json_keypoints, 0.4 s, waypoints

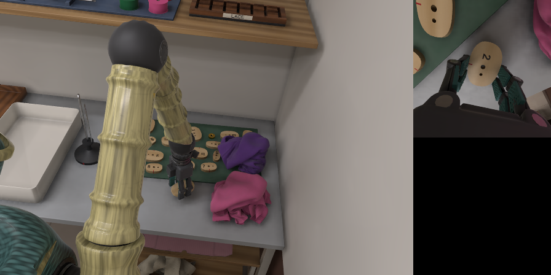R 619 -270 44, 0 0 -100, -76 -65 0, 59. Base. Camera -204 -416 1058, 74 6 -67, 15 -99 8
{"arm": {"points": [619.1, -270.1, 164.1, 649.1, -244.2, 44.2, 589.2, -295.3, 44.0]}, "base": [0.0, 0.0, 0.000]}

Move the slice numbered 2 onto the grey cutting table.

{"arm": {"points": [616.5, -267.4, 162.8, 638.5, -247.7, 42.9, 594.1, -285.6, 42.8]}, "base": [0.5, 0.0, 0.000]}
